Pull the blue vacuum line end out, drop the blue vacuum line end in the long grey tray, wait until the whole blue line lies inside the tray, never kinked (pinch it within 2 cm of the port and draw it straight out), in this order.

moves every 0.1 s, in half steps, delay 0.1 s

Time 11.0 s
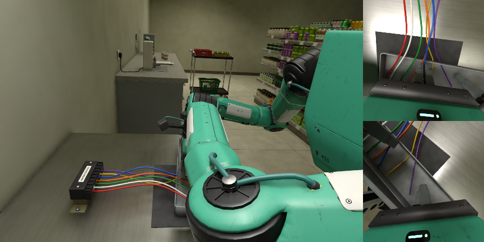C522 R512609420475590465417499556000e608584477 L506602389481598499499500600003e519550296

hold
hold
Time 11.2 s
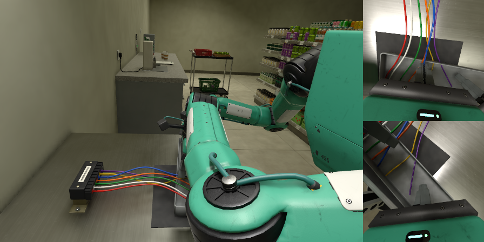C522 R512609420475590465417499556000e608585477 L506602389481598499499500600003e519550296

hold
hold
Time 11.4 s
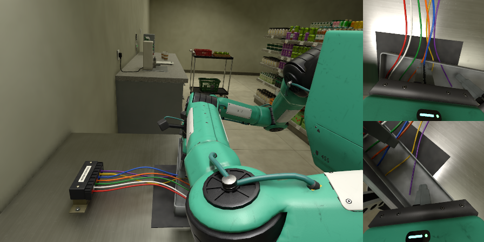C522 R512609420475590465417499556000e608584477 L506602389481598499499500600003e519550296

hold
hold
